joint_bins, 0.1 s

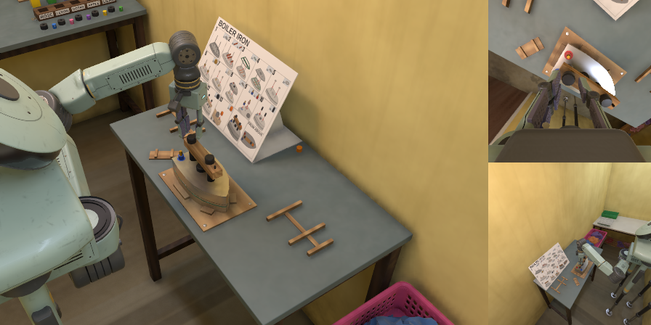R joints -88 110 69 100 66 106 128, 604 250 173, 0 1 -100, 53 -85 0, 32. Torso joints 604. Base. Camera 122 -726 1023, 41 62 -67, 83 -55 0

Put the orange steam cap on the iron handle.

132 132 125 129 125 126 117 74 128 128 128 128
